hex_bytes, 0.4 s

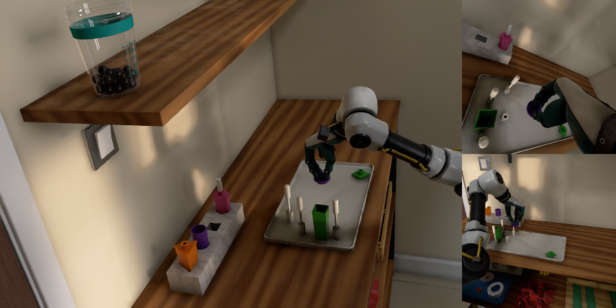R 143 626 1048, 1 100 0, -67 0 75, 9, tips 14 35 124, 24 57 125, 6 60 125, -10 43 56, -22 42 51. Base. Camera 758, -6 46 89, 99 14 0

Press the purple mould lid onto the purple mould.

BAF94B6EB800800800FFF80A8397EB7FC7E57FC8027E67F4800800800800800800800800800
